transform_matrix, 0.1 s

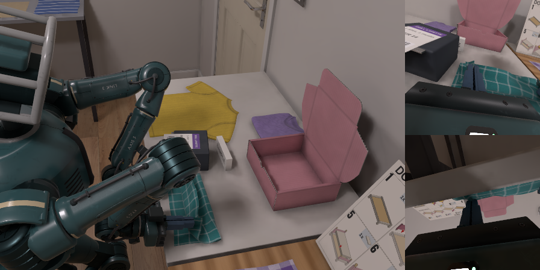R 391 -78 36, 98 0 -20, 0 100 -1, 2. L 412 90 38, 98 0 -20, 0 -100 1, 2. Base. Camera 249 -710 830, 20 76 -61, 97 -23 3
right matrix: -0.203 0.000 0.979 0.391 -0.006 1.000 -0.001 -0.078 -0.979 -0.006 -0.203 0.036; gripper: 0.002
left matrix: 0.197 0.001 0.980 0.412 0.010 -1.000 -0.001 0.090 0.980 0.010 -0.197 0.038; gripper: 0.002
base: 0.000 0.000 0.000

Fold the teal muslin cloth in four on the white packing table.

right matrix: -0.203 0.008 0.979 0.392 -0.011 1.000 -0.011 -0.080 -0.979 -0.013 -0.203 0.036; gripper: 0.000
left matrix: 0.196 0.011 0.981 0.413 0.005 -1.000 0.010 0.093 0.981 0.002 -0.196 0.037; gripper: 0.000
